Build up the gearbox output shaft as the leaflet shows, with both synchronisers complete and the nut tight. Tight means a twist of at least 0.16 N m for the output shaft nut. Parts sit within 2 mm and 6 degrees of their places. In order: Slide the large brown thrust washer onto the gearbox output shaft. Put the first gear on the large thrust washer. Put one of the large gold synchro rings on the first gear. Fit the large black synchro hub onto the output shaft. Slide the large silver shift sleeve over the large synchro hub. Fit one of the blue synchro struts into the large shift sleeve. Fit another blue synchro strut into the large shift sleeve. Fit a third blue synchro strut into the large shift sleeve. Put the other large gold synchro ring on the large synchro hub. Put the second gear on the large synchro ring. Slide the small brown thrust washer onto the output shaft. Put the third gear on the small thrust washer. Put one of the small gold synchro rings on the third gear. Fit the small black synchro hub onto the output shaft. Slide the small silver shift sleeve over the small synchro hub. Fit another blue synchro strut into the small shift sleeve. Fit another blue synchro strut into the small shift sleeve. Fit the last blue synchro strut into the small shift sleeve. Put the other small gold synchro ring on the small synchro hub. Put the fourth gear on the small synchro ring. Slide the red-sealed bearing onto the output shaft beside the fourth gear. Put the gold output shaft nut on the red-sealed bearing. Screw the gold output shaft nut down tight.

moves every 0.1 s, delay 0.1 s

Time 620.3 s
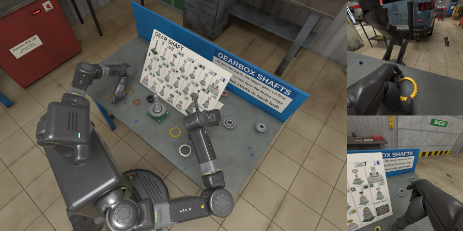C560 R544716376491587549598500518069t515490624i515604624m506544574r490540566l479539559e541697273 L399783447449586499499501600038t516489612i515415612m506456574r490460566l479461560e386699426

Lt499497506i501507506m500500497r500500497l501500497
Lt499494502i501508501
Lt499492495i501510495m500500497r500500497l501500497
Lt499491495m500500497r500500497l500500497
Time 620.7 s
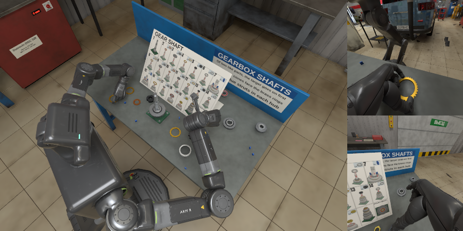C560 R544716375491587549598500518069t515490624i515604624m506544574r490540566l479539559e541697273 L399782447449586499499501600037t517488615i516417615m506456571r490460563l479461557e387699426

hold
Lt499489498i501512498m500500497r500500497l501499498
L499499498t499495499i500507499m500500499r500500499l501500500
L499496498t500500501i500501500m500500501r500500501l500500501
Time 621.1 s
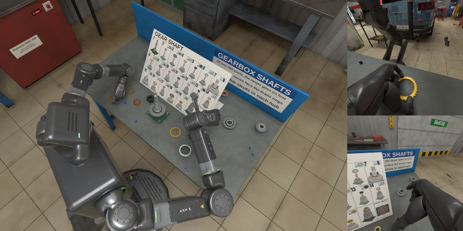C560 R543716376491587549598500518069t515490624i515604624m506544574r490540566l479539559e541697273 L399783447449586499500501600037t517489613i516416614m506456568r490460560l479460554e387699426

L499495499t500501502i500499502m500500502
Lt501501504i501498504
L500498499t499497499i500505499m500500505r500500504l500500504
L500500499t498492497i500510497m500500502r500499502l501500502
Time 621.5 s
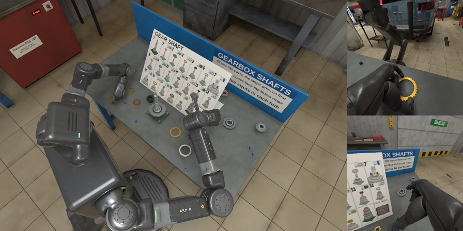C560 R543716376491587549598500518069t515490624i515604624m506544574r490540566l479539559e541697273 L399782447449586499499501600037t517489616i516416616m506456571r490460562l478461556e386699426

L500501499t498499496i499502497m500500504r500500504l500500503
Lt499497500i500502501m500500501r500500502
Lt500493500i501507501m500500499r500500499l500500499
Lt500489500i501511500m500500497r500500497l501500497
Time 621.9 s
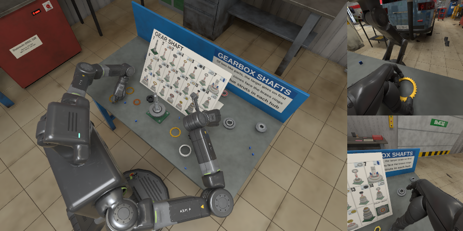C560 R544716376491587549598500518069t515490624i515604624m506544574r490540566l479539559e541697273 L399782447449586499499501600037t516489614i515417615m506456573r490460565l478461559e386699426

Lm500500497
Lm500500497r500500497l501499498
Li501511498m500500497r500500497l501499498
Lm500500497l500500498
L499497499m500500497r500500497l500500498
